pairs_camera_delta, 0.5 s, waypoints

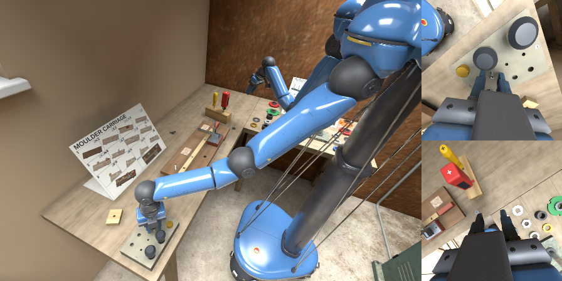R 261 -327 1318, -33 53 78, 73 -38 56, 38. L -220 336 767, -8 77 63, -93 17 -33, 28. Base. Camera 814, 8 -78 -63

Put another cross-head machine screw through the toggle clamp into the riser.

R: position x=+0 y=+0 z=+0 | L: position x=+0 y=+1 z=+0 grip=-28 | base forward=+0 left=+0 turn_left=+0.0
